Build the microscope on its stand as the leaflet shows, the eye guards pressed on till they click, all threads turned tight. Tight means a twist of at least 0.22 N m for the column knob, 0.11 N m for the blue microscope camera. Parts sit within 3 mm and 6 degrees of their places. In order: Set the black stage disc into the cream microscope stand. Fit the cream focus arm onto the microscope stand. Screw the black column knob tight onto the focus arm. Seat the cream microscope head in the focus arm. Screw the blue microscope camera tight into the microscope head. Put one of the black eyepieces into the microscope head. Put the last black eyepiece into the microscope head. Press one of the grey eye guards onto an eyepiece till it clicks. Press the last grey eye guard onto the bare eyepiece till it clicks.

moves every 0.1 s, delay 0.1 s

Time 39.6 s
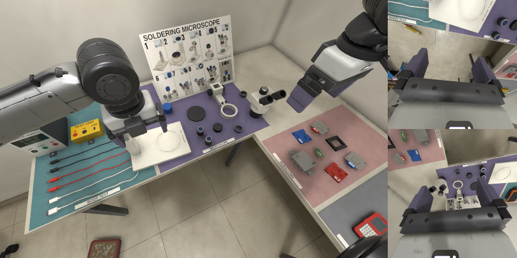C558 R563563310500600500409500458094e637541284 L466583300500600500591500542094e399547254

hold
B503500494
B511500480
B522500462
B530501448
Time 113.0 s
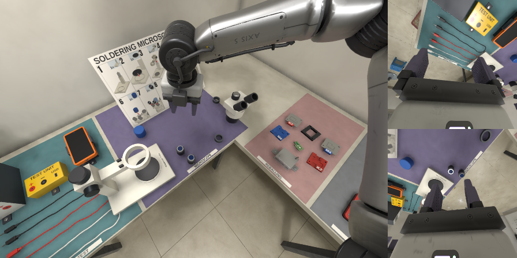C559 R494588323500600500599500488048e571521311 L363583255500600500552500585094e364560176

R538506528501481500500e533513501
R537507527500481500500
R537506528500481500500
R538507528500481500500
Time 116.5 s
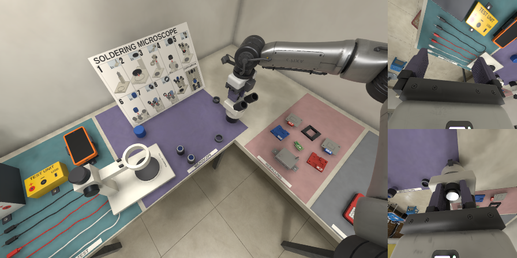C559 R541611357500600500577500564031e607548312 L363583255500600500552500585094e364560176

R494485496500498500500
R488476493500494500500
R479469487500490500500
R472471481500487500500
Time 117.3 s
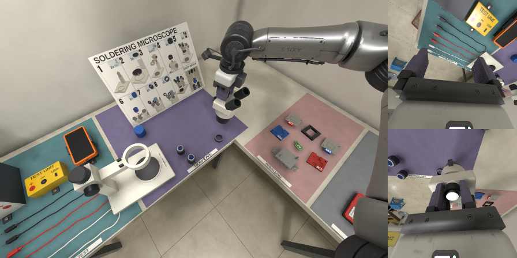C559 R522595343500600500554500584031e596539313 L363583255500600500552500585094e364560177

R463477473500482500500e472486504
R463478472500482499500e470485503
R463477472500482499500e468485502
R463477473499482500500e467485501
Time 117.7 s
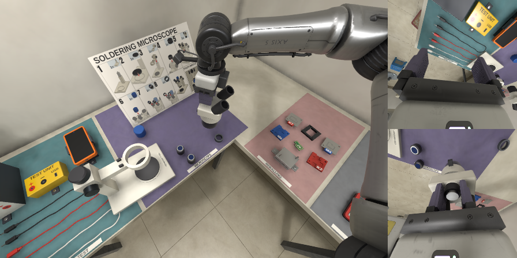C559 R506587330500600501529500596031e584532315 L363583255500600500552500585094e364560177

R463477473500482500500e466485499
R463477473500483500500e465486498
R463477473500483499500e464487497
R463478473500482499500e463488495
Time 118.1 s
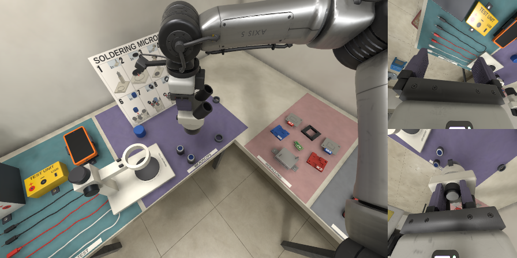C559 R491579320500600500506500600031e573528315 L363583255500600500552500585094e364560177

R462479473500482500500e462488493
R463479473500482500500e462490492
R462482472501482499500e460492491
R462487471500483499500e459494490
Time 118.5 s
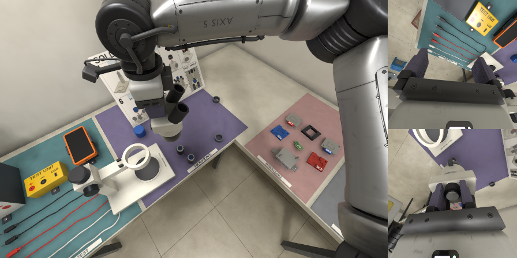C559 R475570308500600500478500598031e556523312 L363583255500600500552500585094e364560177

R462492472500483500500e460497490
R464497474500484500500e462500489
R471501478500487500500e468502490
R479503484501491499500e476503493
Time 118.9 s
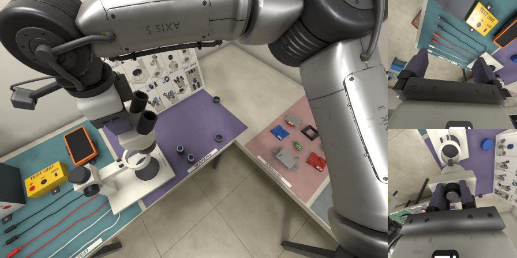C559 R456568294500600499451500587031e536523307 L363583255500600500552500585094e364560177

R488503492501495499500e486502496
R495502498e494501498
Re499500499
hold
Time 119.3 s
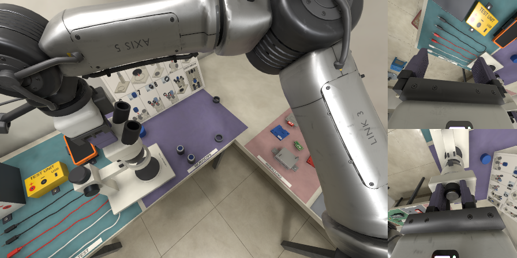C559 R452571290500600500445500584031e532525307 L363583255500600500552500585094e364560177

R500497500
hold
hold
R500497501501499499500
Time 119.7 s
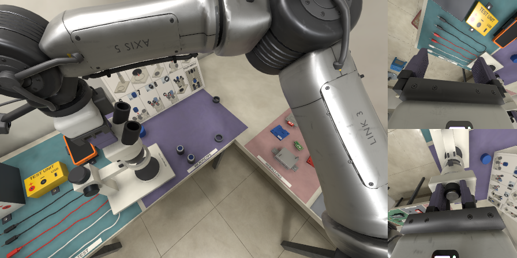C559 R452571290500600500446500584031e532525307 L363583255500600500552500585094e364560177

hold
R500496501
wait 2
R500498501
hold
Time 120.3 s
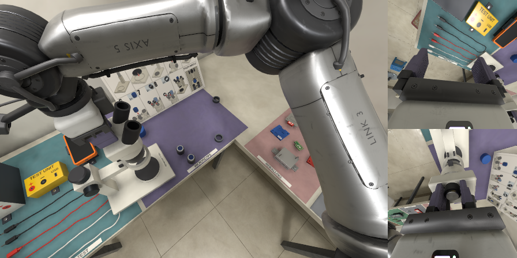C559 R452571290501600500445500584031e532524307 L363583255500600500552500585094e364560177

R500499501
R500500501
R500501501
R500502501
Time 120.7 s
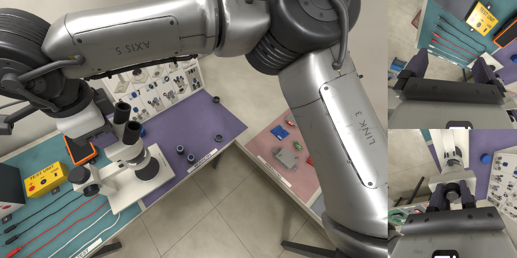C559 R452572291501600500445500584031e532525307 L363583255500600500552500585094e364560177

R500503500
R500502500
R499500501
R499499501
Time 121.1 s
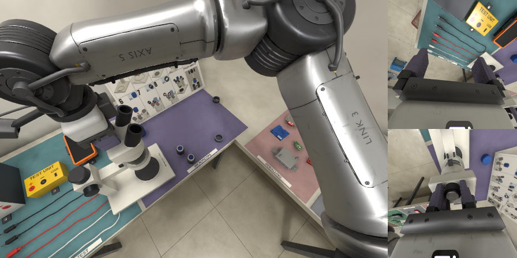C559 R452574290500600500445500584031e532526307 L363583255500600500552500585094e364560177

hold
hold
hold
R500499501
R500503501
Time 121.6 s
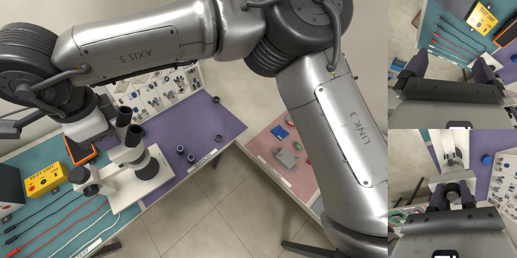C559 R452575291500600500445500584031e531526308 L363583255500600500552500585094e364560177

R500509500
R500513500
R500515501e499505502
R500514501e499505502
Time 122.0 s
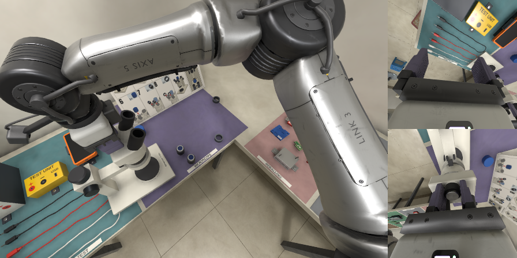C559 R452580290500600500445500584031e531529309 L363583255500600500552500585094e364560177

R500510501e499504502
R500506500e500502501
R500502500
R500500501
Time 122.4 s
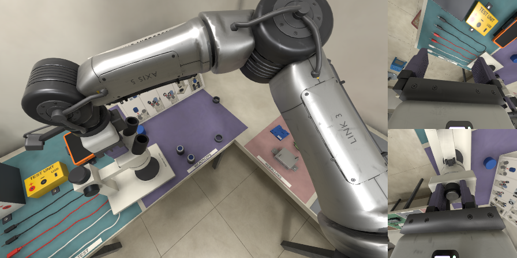C559 R452586291500600500445500584031e531532310 L363583255500600500552500585094e364560176

hold
hold
R500498500
R500500500500500500515
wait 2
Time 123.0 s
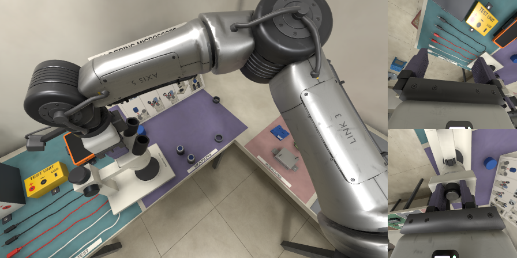C559 R452586291500600500445500584031e531532310 L363583255500600500552500585094e364560176

hold
hold
hold
R500499500
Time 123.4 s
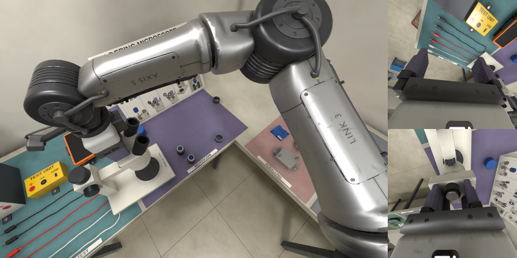C559 R452586291500600500445500584046e531532310 L363583255500600500552500585094e364560176

R500496500
R500492500
R500485501
R498479502
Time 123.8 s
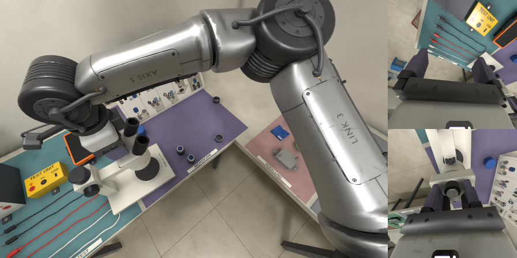C559 R452584291500600500445500583046e531531309 L363583255500600500552500585094e364560176

R492478506
R484481511500499500516e489493491
R474488519
R467495526500499500500
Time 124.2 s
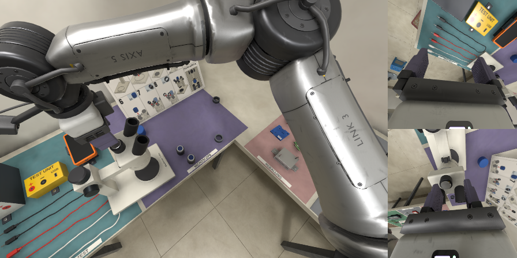C559 R447575294500600500444500583046e529528307 L363583255500600500552500585094e364560176

R466502529
R470508529500499500500
R480519527501498500500
R491529525
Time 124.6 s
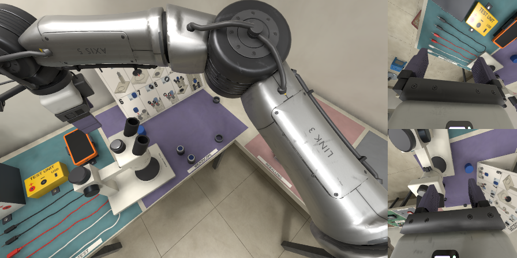C559 R434576307501600500443501582062e516533302 L363583255500600500552500585094e364560176

R501538524500499501500
R508543523500498501500
R511545523
R511545522500499500500
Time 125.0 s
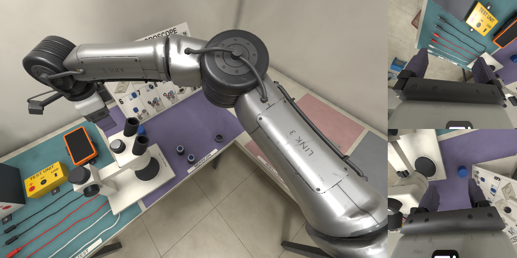C559 R435593317500600500441500581062e515543306 L363583255500600500552500585094e364560176

R511545521500499500500
R511545521500498500500
R510544521
R509542520500499500500
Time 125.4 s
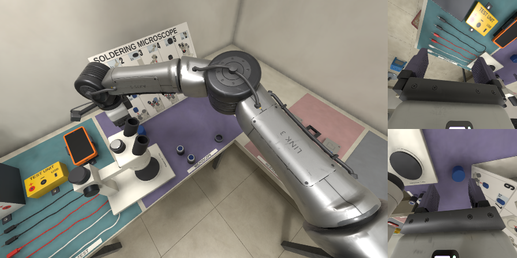C559 R439613326500600499439501579062e518554311 L363583255500600500552500585094e364560176

R507535515e501518503
R505528510
R502518505
R501510501
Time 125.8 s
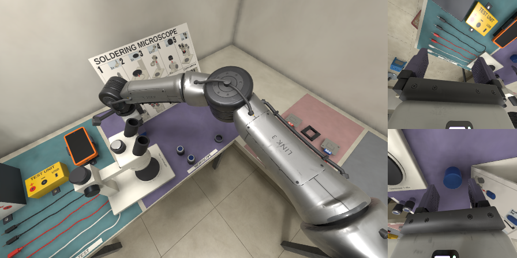C559 R442628332500600499439501579062e519564312 L363583255500600500552500585094e364560176

R500503500
hold
hold
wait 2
R500503500
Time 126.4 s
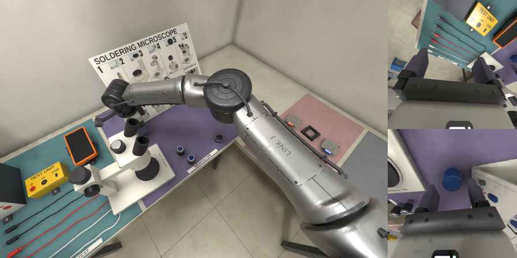C559 R442630333500600500439501579062e519565312 L363583255500600500552500585094e364560176

R500507500
R500513500500499501500
R500517500
R500518500
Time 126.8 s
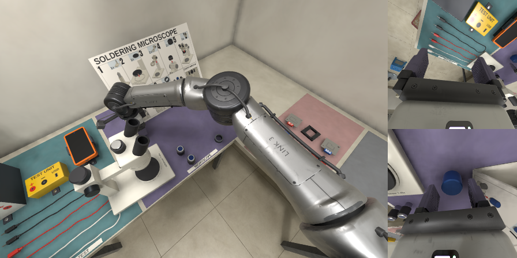C559 R442634333500600500438500579062e519567312 L363583255500600500552500585094e364560176

R499516500500500500460
R499510500501500500460
R500505500501500500460
R501502500500500500460
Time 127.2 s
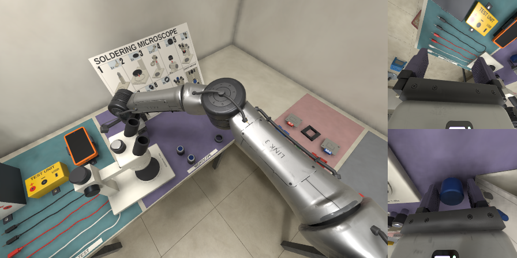C559 R442639333499600500438499578054e518571312 L363583255500600500552500585094e364560176

R501501500500500500460
R500500500500500500460
R500500500500500500490
R500500500500500500490
R500500500500500500490
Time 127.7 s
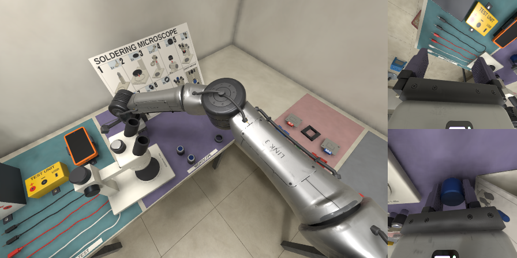C559 R442640333500600500438499578042e518571312 L363583255500600500552500585094e364560176

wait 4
R500497500
R500492500
R501482499
R501472496
R502462493500499500500
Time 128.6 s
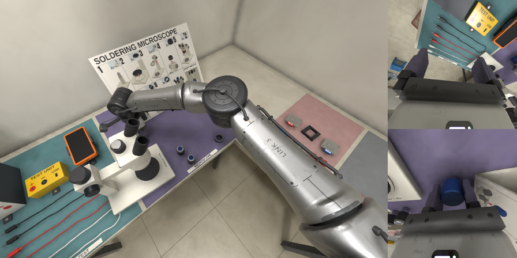C559 R442636332499600500438499578042e519569313 L363583255500600500552500585094e364560176

R502456489499497500500
R503453487
R503452486500498500500
R504452486500497500500e507469498
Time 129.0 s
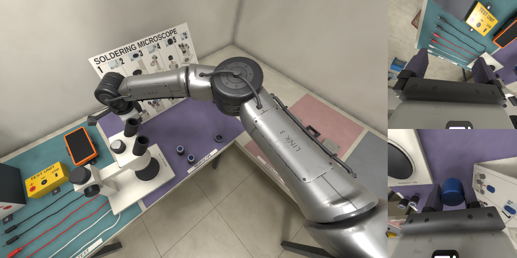C559 R443618328499600500436500577042e523558314 L363583255500600500552500585094e364560176

R504451485500497499500e506468495
R504451485500497499500e505472495
R503451485500497500500e506474495
R503452486e505473493
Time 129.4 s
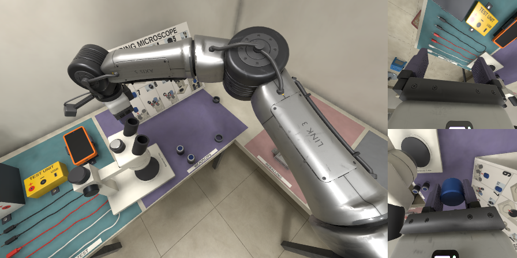C559 R445596321500600500433500574042e526544312 L363583255500600500552500585094e364560176

R503452486499498500500e504473491
R504454485499497500500
R504458482500497500500
R506470476500497500500
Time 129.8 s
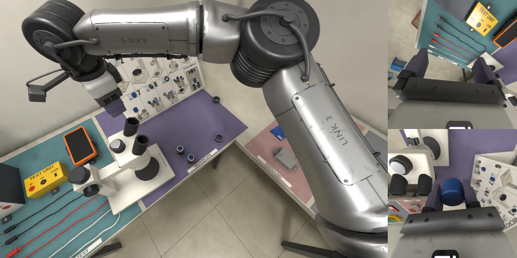C559 R447573314499600500429500571042e529530308 L363583255500600500552500585094e364560176

R507483470500497500500
R509499465
R509510461500498500500
R508515466
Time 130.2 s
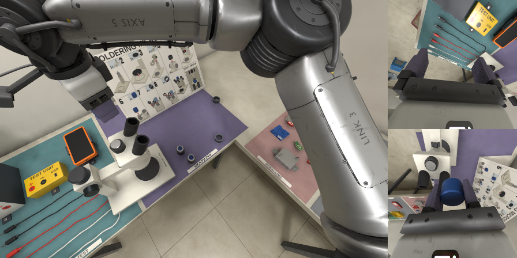C559 R450567302499600501427499569042e531526307 L363583255500600500552500585094e364560176

R506514476499498499500
R503511487
R501507495
R501503499
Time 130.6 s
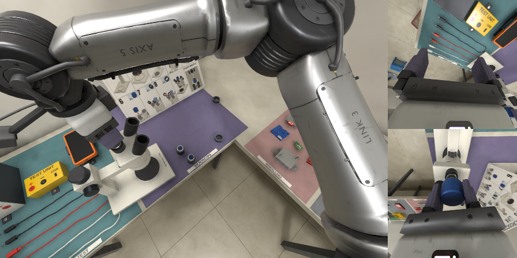C559 R452573291500600500425500567042e532527308 L363583255500600500552500585094e364560177

R500501500
hold
hold
hold
R500501500500500500506
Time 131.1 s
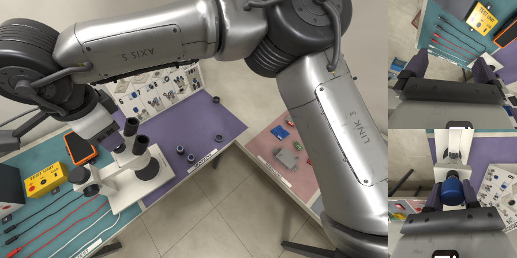C559 R452574291500600500425500567042e532527308 L363583255500600500552500585094e364560176

R499502500
R499504500
R500506500
R500507500e501499500
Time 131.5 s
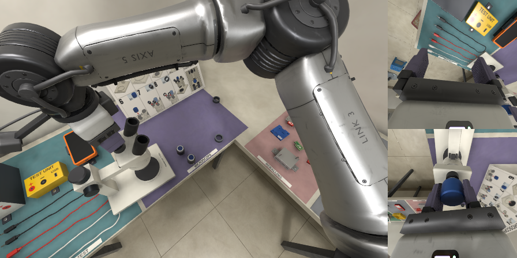C559 R452575290500600500425500567042e532528308 L363583255500600500552500585094e364560176

R500507501
R500504500
R500502500
R500501500500500500500
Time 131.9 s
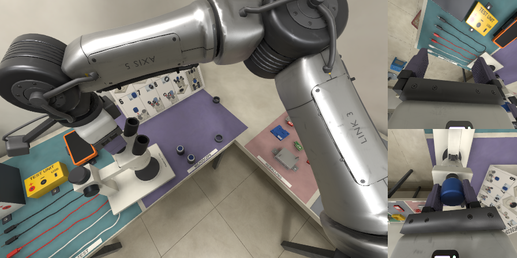C559 R452578291500600500425500567043e532528308 L363583255500600500552500585094e364560176

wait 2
R500501500500521500500
R500501500500543500500
R500501500500551500500
R500501500500551500500e500484491
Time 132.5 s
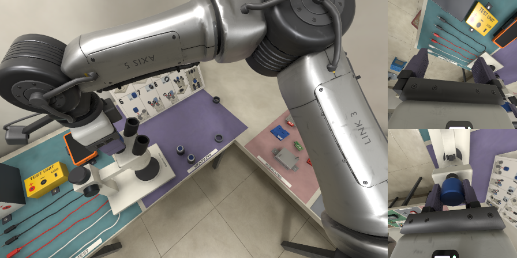C559 R452578291500600500459500591043e532524306 L363583255500600500552500585094e364560176

R500501500500551500500
R500501500500551500500
R500501500500551500500
R500501500500551500500e499483487
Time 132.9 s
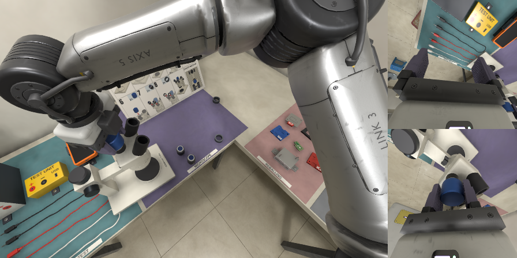C559 R452578291500600500534500594043e532518302 L363583255500600500552500585094e364560176

R500501500500551501500
R500501500500551501500
R500501500500551500500
R500501500500552500500e496483481
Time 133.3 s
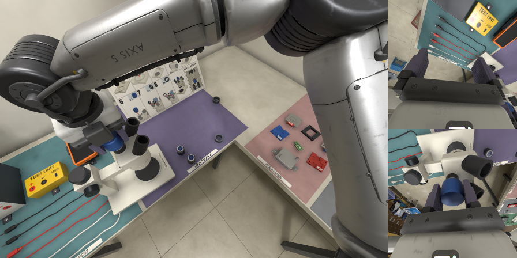C559 R452578291500600500585500552043e531512297 L363583255500600500552500585094e364560176

R500501500500551500500
R500501500500551500500
R500501500500551500500
R500501500500551500500
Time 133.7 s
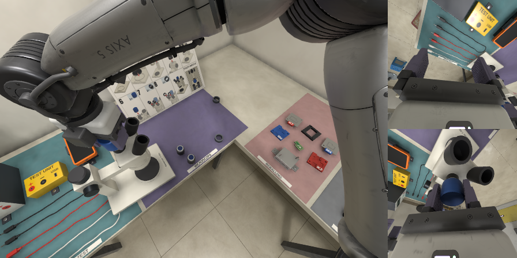C559 R452578291500600500597500477043e529505289 L363583255500600500552500585094e364560176

R500501500500551500500
R500501500500548500500
R500501500500530500500
hold
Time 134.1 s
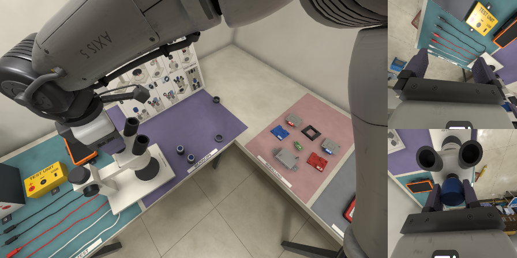C559 R452578291500600500555500416043e527499280 L363583255500600500552500585094e364560176

hold
hold
R499501500500499500510
R500501500500495500509
R500501500500475500500
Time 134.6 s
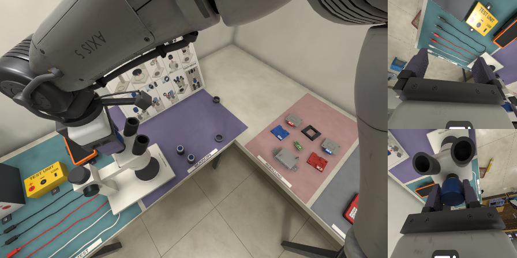C559 R452578291500600500547500411043e526498279 L363583255500600500552500585094e364560176

R500501500500455500500
R500500500501446500500e507513522
R500500500501445500500
R499500500500445500500
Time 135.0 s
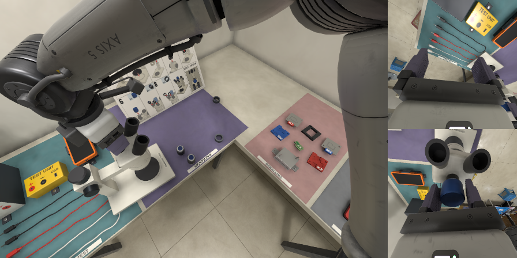C559 R452578291500600500587500450052e528502286 L363583255500600500552500585094e364560176

R499500500500445500500
R500499500500445500500e505516518
R501500500500445500500
R500500500500445500500
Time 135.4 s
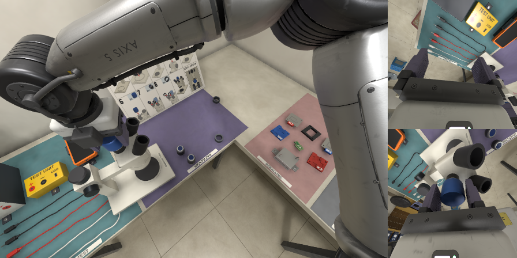C559 R452578291500600500595500531052e531510295 L363583255500600500552500585094e364560176

R500500500500445500500
R500500500500446500500e501516513
R500501500500446500500
R500500500500445500500
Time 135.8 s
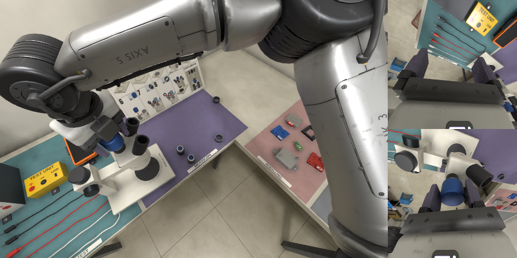C559 R452578291500600500542500591052e532518302 L363583255500600500552500585094e364560176

R500500500500445500500
R500500500500445500500e499515508
R500500500500445500500
R500500500500445500500
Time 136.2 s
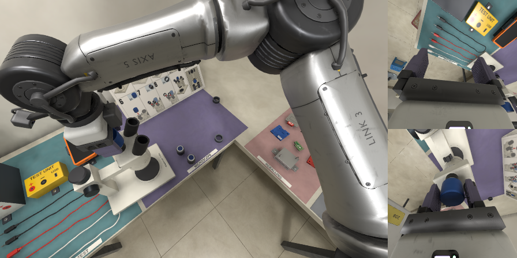C559 R452578291500600500461500592052e532525307 L363583255500600500552500585094e364560176

R500500500500446500500
R500500500501445500500e498511505
R500500500501449500488
R500500500500469500500
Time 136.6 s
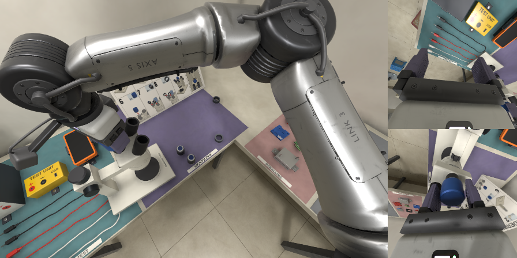C559 R452577291499600501403499523052e532532311 L363583255500600500552500585094e364560176

R500501500
hold
R500500500500504500500
R500500500500523500500
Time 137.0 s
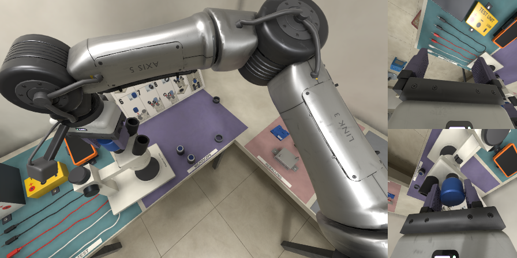C559 R452578291499600500400499506044e532534311 L363583255500600500552500585094e364560176

R500500500500544500500
R500500500500553500500
R500500500499555500500e501484492
R500500500499555500500
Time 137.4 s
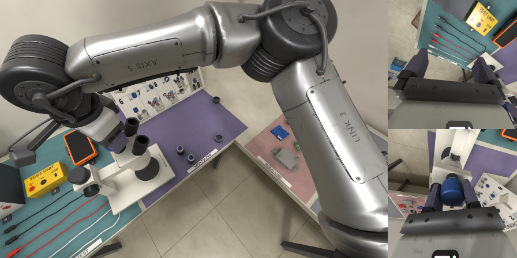C559 R452578291500600500418499557043e532530309 L363583255500600500552500585094e364560176

R500500500500555500500
R500500500500555500500
R500500500500555500500e499482489
R500500500500555500500
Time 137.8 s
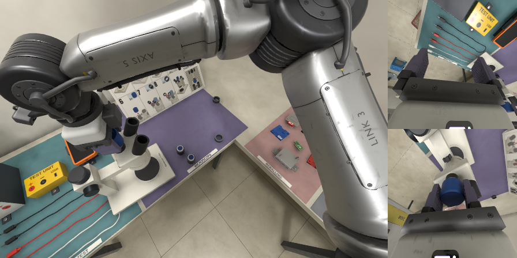C559 R452578291499600500487500599043e532523306 L363583255500600500552500585094e364560176

R499500500500555500500
R500500500500555500500
R500500500500555500500e498482485
R500500500500555500500
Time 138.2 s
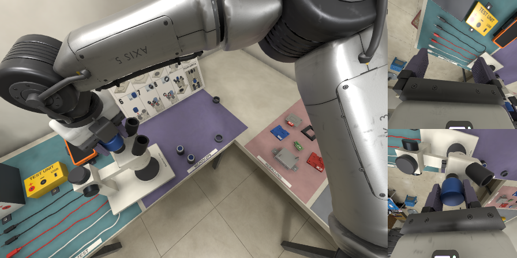C559 R452578291500600500572500569043e531513299 L363583255500600500552500585094e364560176

R500500500500555500500
R500500500500555500500e496482481
R500500500500554500500
R500500500500554501500
